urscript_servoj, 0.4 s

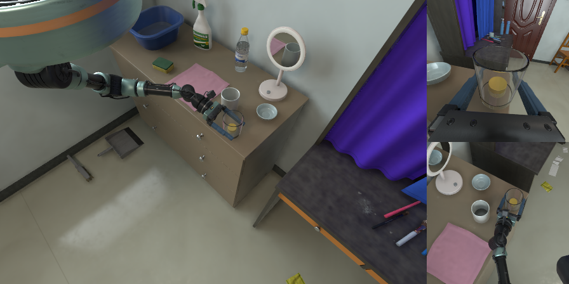R joints -43 40 94 91 -103 -32 -112, 466 -340 64, 17 -95 -27, -98 -17 0, 74. Torso joints 574. Camera 47 -649 783, 37 39 -84, 72 -70 -1
servoj([-0.7548, 0.6934, 1.6390, 1.5835, -1.8025, -0.5620, -1.9477])
rq_move(19)
set_torso([0.574])

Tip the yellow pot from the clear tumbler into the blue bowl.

servoj([-0.6637, 0.9890, 1.7060, 1.7264, -1.5441, -0.4263, -2.3959])
rq_move(51)
